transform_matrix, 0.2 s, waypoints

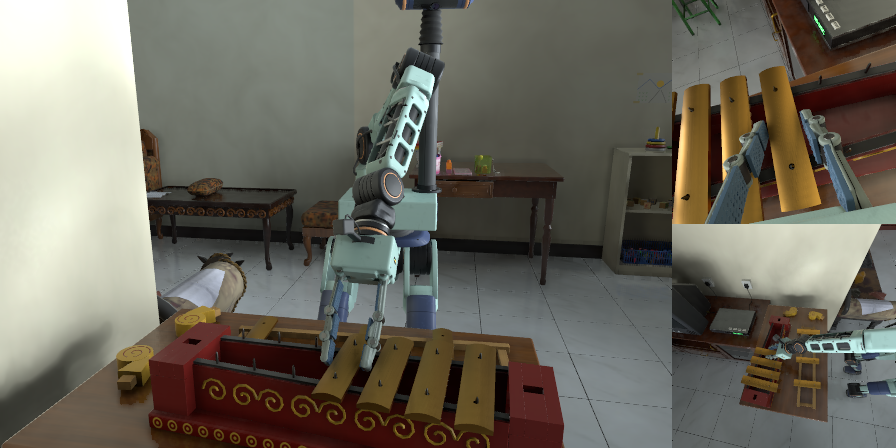R 796 34 841, 66 -9 -74, -13 -99 0, 46. Base. Camera 1478 143 1202, -96 -18 -23, -18 98 -1
matrix: 0.737 -0.134 0.663 0.796 -0.101 -0.991 -0.089 0.034 0.668 -0.001 -0.744 0.841; gripper: 0.046
base: 0.000 0.000 0.000

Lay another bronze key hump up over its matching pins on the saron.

matrix: 0.737 -0.134 0.663 0.782 -0.099 -0.991 -0.090 0.035 0.669 0.001 -0.744 0.859
